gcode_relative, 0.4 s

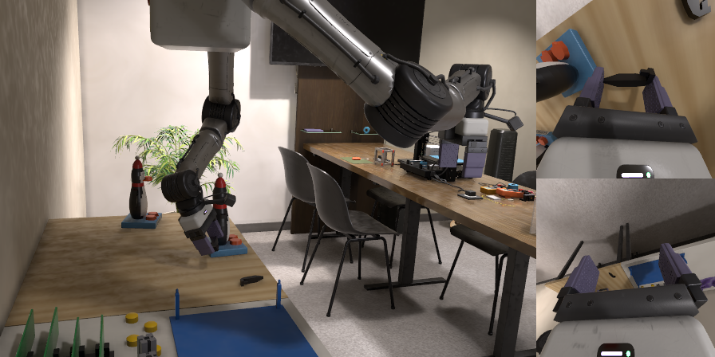R 536 -104 1135, 0 0 -100, 0 -100 0, 94. L 27 174 873, 44 12 -89, -35 -89 -29, 61. Base. Camera 8 -1074 1323, 13 97 -22, 99 -12 4

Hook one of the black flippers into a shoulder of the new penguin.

T2 G91 G1 X-11.5 Y16.0 Z18.9 A-20.6 B-15.8 C30.0 S51.5
